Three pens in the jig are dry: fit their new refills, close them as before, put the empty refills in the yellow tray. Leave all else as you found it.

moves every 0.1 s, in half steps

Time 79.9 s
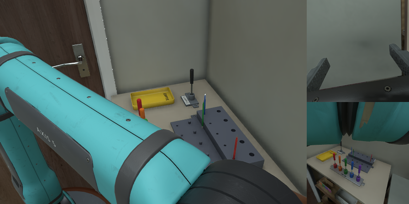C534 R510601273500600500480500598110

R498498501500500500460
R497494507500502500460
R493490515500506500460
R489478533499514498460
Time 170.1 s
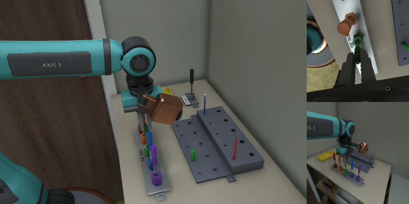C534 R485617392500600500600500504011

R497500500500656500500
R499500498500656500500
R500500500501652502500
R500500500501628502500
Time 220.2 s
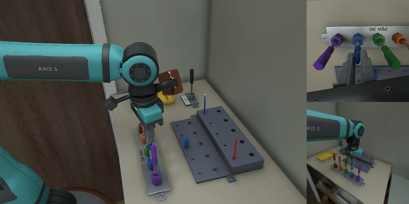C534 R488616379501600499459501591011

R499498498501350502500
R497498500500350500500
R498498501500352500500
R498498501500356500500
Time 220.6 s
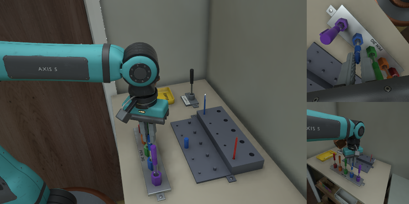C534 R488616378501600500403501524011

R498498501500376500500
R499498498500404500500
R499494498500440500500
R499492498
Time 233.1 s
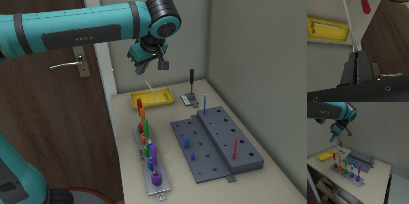C534 R482589432465585539425500433004

R489518557483452480500
R489518557483454480500
R489518557485454479500
R490518559487454478500
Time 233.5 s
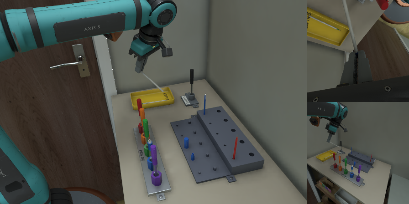C534 R480592441467592522445500417004

R489516557488452477500
R489516557490452475500
R491516556491452474500
R491518556493454473500
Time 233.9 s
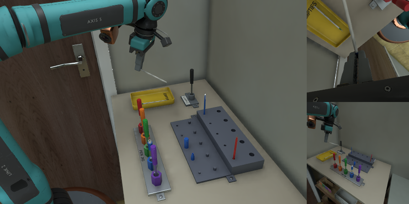C534 R479595450475596508468500405004

R489518557496454473500
R489518557496454473500
R489516557497454472500
R489518557500454473500
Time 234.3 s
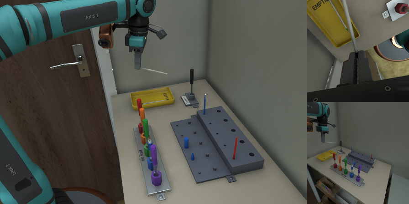C534 R478598459488599501492500400004

R489522557502452472500
R491532556503454473500
R490560551504456475500
R493590545505462479500
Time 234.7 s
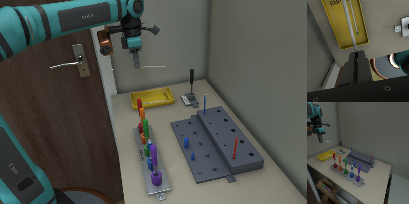C534 R477603468502600500517500402004

R493618532506470484500
R495626521505480489500
R497610510
R497580502
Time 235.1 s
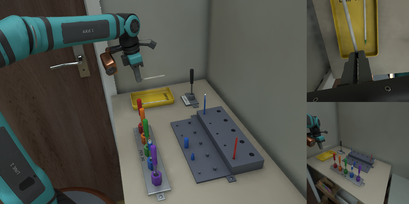C534 R476622473509600503531500405004

R497546500
hold
R497506500
hold
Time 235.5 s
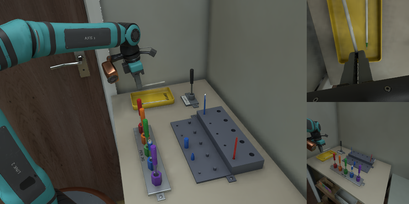C534 R476628473510599504531501405004

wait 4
R498496497
hold
hold
R498508497
R499522498
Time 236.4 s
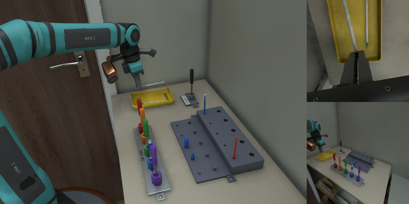C534 R476628473510599504531501405004

R499550498
R499570498
R498576497
R498568497
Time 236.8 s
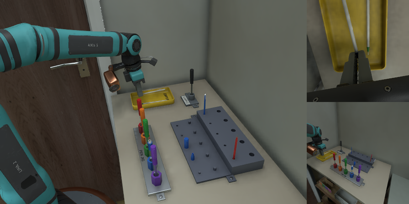C534 R476639473509599504531500405004

R498550497
R498536497500500500510
R499520498
hold
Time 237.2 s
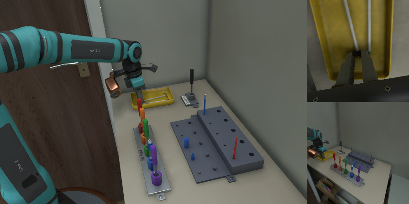C534 R476644473510599504531501405014

hold
hold
hold
hold
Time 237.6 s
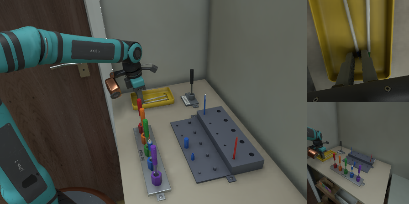C534 R476645473509599504531500405014

R499484498
R499466498
R502434496500502500500
R507406493500506500504
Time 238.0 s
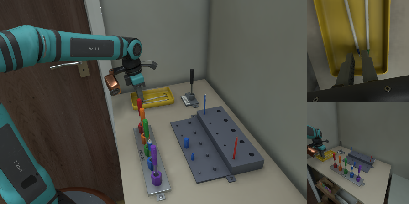C534 R476640473509599503531500405014

R523386484498518501500
R537378473500530503500
R552376463499542506500
R560378457499548506500
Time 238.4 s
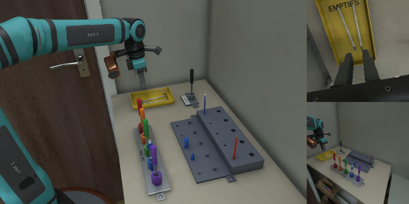C534 R481621469508600502516501401018

R564390455499552506500
R565406454501552504500
R565428454500552503500
R565446454500552503500
